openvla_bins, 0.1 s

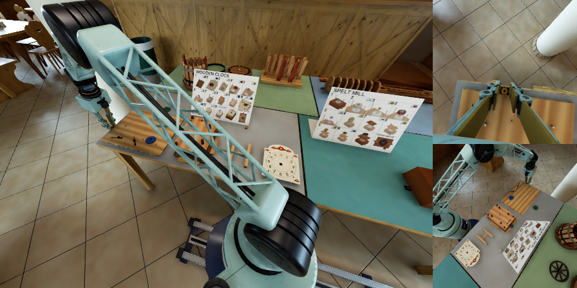R -695 -126 949, -17 58 79, 29 -74 61, 27. Base. Head -30 50. Camera 671, 0 -64 -77

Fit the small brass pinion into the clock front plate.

128 128 128 128 128 128 13 128 128 128 128 128
